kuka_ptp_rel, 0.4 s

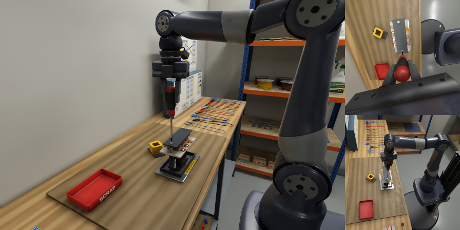R joints 8 13 72 0 95 -105, 445 -54 323, 0 0 -100, -99 -12 0, 33. Torso joints 480. Base. Camera 194 477 489, 39 -85 -36, -91 -42 -1

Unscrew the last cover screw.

PTP_REL {A1 -0.06, A2 0.06, A3 -0.02, A4 0.22, A5 0.38, A6 50.11}
GRIP(0.0)
